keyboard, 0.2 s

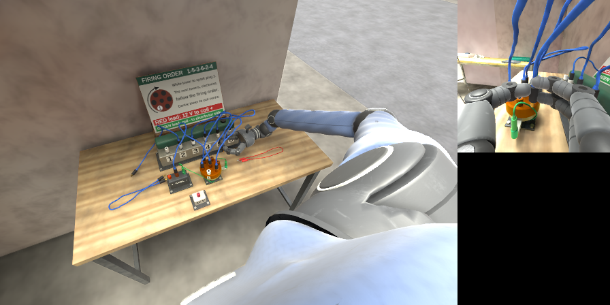R -36 746 656, -87 -2 -49, -49 1 87, 3, tips 0 -15 158, 15 5 159, -15 16 160. Base. Head -38 50. Camera 900, 0 77 64, 100 0 0

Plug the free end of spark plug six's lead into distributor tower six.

> a27 f2 s15 x3
